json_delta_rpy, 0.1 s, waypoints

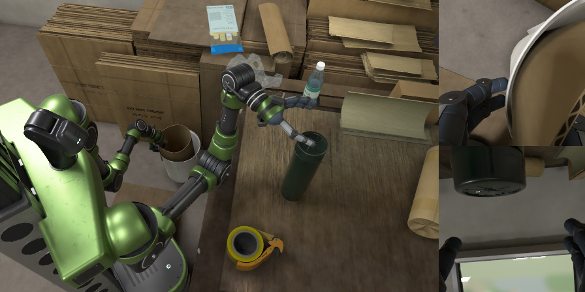R 630 -269 1084, 68 -68 -28, 71 71 0, 123, tips 0 -71 145, 12 70 147, -12 70 147. L 445 456 261, 8 1 -100, 90 -43 7, 10, tips 0 14 143, 12 -12 145, -12 -13 145. Camera 78 -581 1781, 35 46 -82, 81 -59 2

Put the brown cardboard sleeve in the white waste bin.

{"right": {"position": {"x": -0.9, "y": -0.3, "z": 0.0}, "thumb": {"thumb_x": 0.0, "thumb_y": -0.2, "thumb_z": 0.3}, "index": {"index_x": 0.0, "index_y": -0.1, "index_z": 0.1}, "middle": {"middle_x": 0.0, "middle_y": -0.1, "middle_z": 0.1}}, "left": {"position": {"x": 0.5, "y": -0.5, "z": 0.7}, "grip": 0.40, "thumb": {"thumb_x": 0.0, "thumb_y": 20.3, "thumb_z": 2.0}, "index": {"index_x": 0.0, "index_y": -21.0, "index_z": 1.0}, "middle": {"middle_x": 0.0, "middle_y": -20.7, "middle_z": 1.2}}}
